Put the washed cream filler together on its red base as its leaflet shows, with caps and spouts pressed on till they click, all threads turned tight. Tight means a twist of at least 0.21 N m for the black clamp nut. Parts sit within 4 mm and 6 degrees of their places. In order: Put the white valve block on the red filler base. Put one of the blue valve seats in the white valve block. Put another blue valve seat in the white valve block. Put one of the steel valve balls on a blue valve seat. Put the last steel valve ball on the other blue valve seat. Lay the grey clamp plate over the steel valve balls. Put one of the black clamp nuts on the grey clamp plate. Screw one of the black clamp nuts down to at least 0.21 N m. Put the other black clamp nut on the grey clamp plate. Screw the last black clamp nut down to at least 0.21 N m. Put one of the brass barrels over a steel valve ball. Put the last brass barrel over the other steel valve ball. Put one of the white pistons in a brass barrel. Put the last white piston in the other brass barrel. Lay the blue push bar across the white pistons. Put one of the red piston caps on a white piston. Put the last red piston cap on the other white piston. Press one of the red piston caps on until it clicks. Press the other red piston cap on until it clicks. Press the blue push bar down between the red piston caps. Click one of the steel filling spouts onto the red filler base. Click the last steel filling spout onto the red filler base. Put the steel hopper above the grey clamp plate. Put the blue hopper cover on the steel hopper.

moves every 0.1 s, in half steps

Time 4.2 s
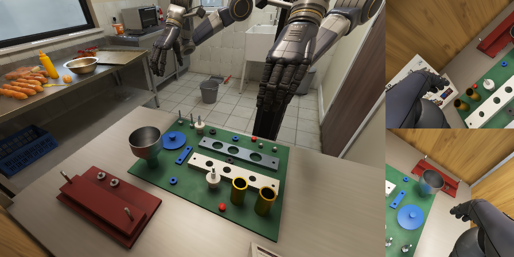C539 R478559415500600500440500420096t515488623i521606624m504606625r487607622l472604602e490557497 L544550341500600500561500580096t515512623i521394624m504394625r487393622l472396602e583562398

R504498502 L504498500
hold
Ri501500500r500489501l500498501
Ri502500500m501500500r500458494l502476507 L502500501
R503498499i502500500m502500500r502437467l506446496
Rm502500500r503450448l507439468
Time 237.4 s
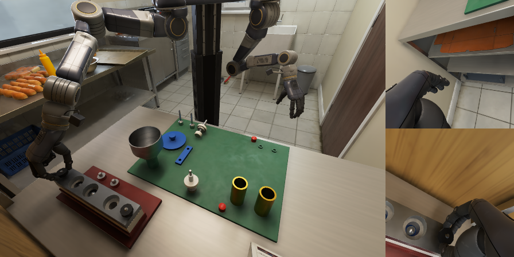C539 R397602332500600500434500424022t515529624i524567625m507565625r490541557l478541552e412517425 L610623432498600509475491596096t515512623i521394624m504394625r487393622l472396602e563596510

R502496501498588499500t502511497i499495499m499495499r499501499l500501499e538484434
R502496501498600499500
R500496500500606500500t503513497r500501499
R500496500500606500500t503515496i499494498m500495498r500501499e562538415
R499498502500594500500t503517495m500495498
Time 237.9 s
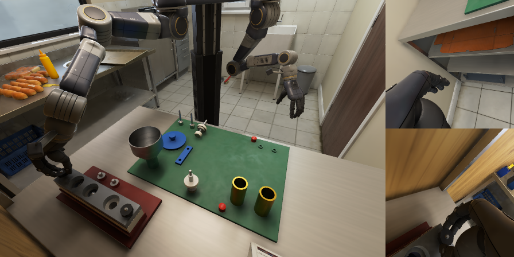C539 R398602332500600500400500507021t514529624i524566625m506564625r490542556l478542551e425520406 L610623432498600509475491596096t515512623i521394624m504394625r487393622l472396602e563596510

R499498502500576500500
R499496502500566500500t504516495
R498498504498546499500t502507498i500498499m500498499
R500498504498520499500t500499500i500501500m500501500
Rt500498500i500502500m500502500
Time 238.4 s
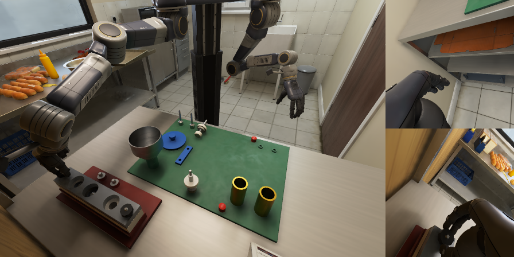C539 R398601331500600500411500546024t513527624i524566625m506565625r490543556l478542551e437530394 L610623432498600509475491596096t515512623i521394624m504394625r487393622l472396602e562596511

Rt501497500i500503500m500503500
R501498503t501497500i500504500m500504500
Ri500501500
hold
Rt501499500m500501500r500499502l500499502
R501498503500482500500i500501500r500499504l500499503e482480513 Le501502498
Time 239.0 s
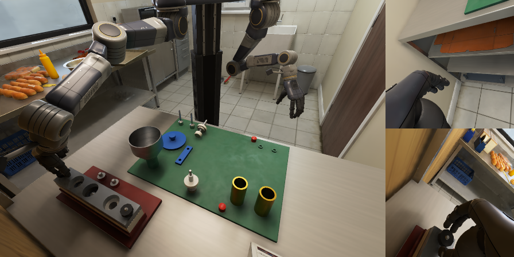C539 R397601331500600500411500546030t514524624i524569625m506569625r490542556l478541551e437530394 L610623432498600509475491596096t515512623i521394624m504394625r487393622l472396602e563596510

R501498503500456500500m500501500r500497505l501497504
R501498507500440500500t501500500r500499506l501499505
R502498505500424500500e434468567
R501498503500408500500r500501503l500500503
R502496501500398500500r500500502e440472581
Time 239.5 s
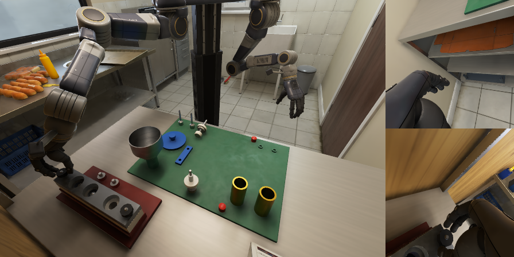C539 R397602332500600500401500486032t515523624i524570625m506570625r490541564l478539558e422520409 L610623432498600509475491596096t515512623i521394624m504394625r487393622l472396602e562596510

R504496502500394500500r500500502l500500502
R503498504498402499500e457494577
R501498503498414499500r500500501
R499498502498426499500
R499498502498436499500
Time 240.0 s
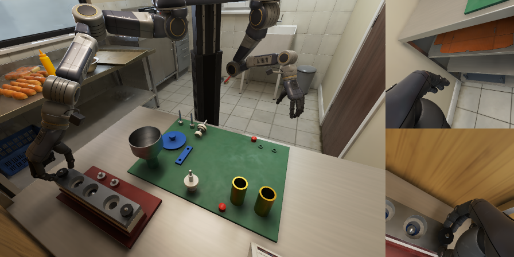C539 R398601332500600500441500419032t515523624i524570625m506570625r490540566l478539559e411520428 L610623432498600509475491596096t515512623i521394624m504394625r487393622l472396602e563596510

R499498502499442502500
R501498503499446502500
R500500504500446500500e495552518
R500500504500444500500
R501498503500440500500
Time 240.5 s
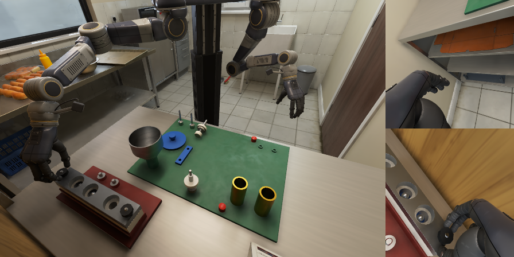C539 R397601332501600500495500400032t515523624i524570625m506570625r490540566l478539560e408534433 L610623432498600509475491596096t515512623i521394624m504394625r487393622l472396602e563596510

R501500503500434500500t500502500m500499500
R504500502499430502500t500505500i500497500m500495500e522530451
R501498503501430503500
R501498503499448502500t500504500m500495500
R503500504500476500500t500504500i500501500m500501500
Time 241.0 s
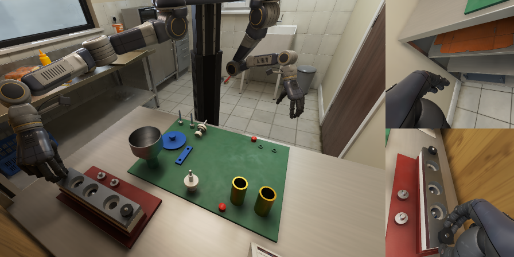C539 R397602331501600500551499414025t515528624i524569625m506566625r490540566l478539560e415541421 L610623432498600509475491596096t515512623i521394624m504394625r487393622l472396602e563596510

Rt500504499i500499500m500499499
Rt501509497i499496499m500495498r500500497l501500498
R502498505499500502500t501514495i499492498m500491497
R503498504499518502500i499492498m500490497r500500497l501500497
R503496504502548501500t501513496i499492498r500500497
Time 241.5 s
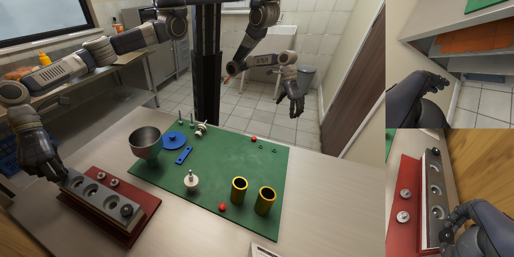C539 R397602332500600500549500413021t515531623i524568625m506566625r490540563l479539557e414542422 L610623432498600509475491596096t515512623i521394624m504394625r487393622l472396602e563596510

R502496505500566500500i499493499l501500498e468478564
R500496504499568502500t503514496r500500497l500500498
R500496504500566500500l500500498
R501496503498562499500r500501497l500500498
R501496503497558501500
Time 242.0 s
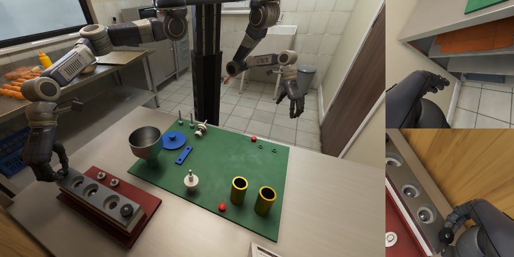C539 R397602332501600500491500400021t515531624i524568625m506565625r490540559l479540554e408533433 L610623432498600509475491596096t515512623i521394624m504394625r487393622l472396602e563596510

R501496503499554502500t502511497i499494498m500493497r500501498l500501498e505438487
R501496503500554500500t501508498i499495499m500494498r500501498
R501496503500556500500m500495498l500501498
R501496503500564500500t501509498r499501499l500501499e524452456
R502496501500572500500r499501499l500501499
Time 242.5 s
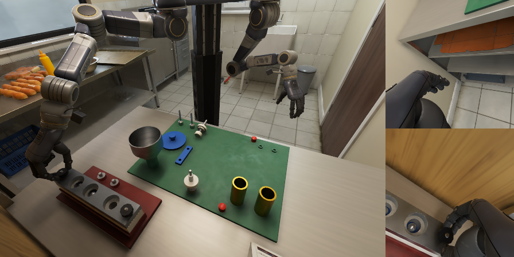C539 R397602332500600500442500419021t515530624i524568625m506565625r490542557l478541551e412518426 L610623432498600509475491596096t515512623i521394624m504394625r487393622l472396602e563596510

R502496501498584499500e534484437
R502496501498598499500t502511498i499495499m500495499r500501499
R500496500500606500500t502513497i499494499e553516417
R501498498500606500500t503516495m500495498
R500498500500598500500t503518494i499495498m500495498
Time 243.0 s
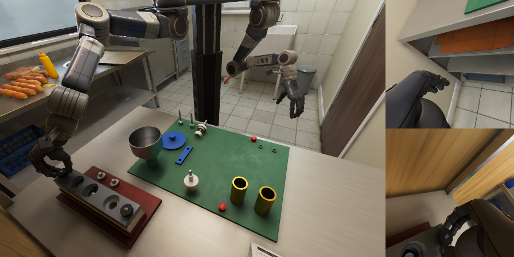C539 R398602332500600500400500494021t513529624i523566625m506563625r490543556l478542551e424520407 L610623432498600509475491596096t515512623i521394624m504394625r487393622l472396602e563596510

R500498500500580500500t505518494e562546436
R499498502500568500500
R499498502498550499500t503509498i500497500m500497499
R499498502498524499500t500499500i500500501m500499500
Rt500498500i500501500m500501500
